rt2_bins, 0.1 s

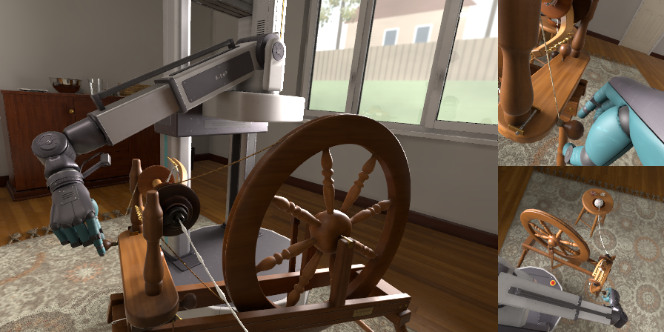R 147 -551 575, 17 29 -94, 94 -33 7, 21, tips 14 19 122, 15 75 122, 6 36 87, -8 32 78, -19 32 71. Camera 717 -724 887, -66 71 -23, 72 69 7

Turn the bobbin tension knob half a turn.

0 128 128 128 121 108 128 198 128 128 128 128 128 128 128 128 128 128 128 128 128 128 128
